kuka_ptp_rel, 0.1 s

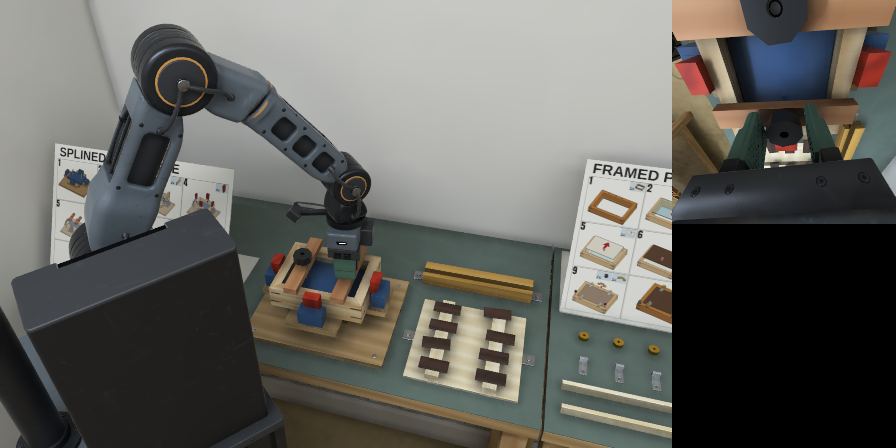R joints 97 22 120 0 38 -145, 10 -385 141, 0 0 -100, 74 -68 0, 43. Torso joints 572. Base. Camera -705 49 882, 68 -40 -61, -53 -85 -4

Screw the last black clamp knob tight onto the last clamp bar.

PTP_REL {A1 -0.03, A2 -0.08, A3 -0.05, A4 -0.01, A5 0.14, A6 -0.27}
GRIP(2.6)
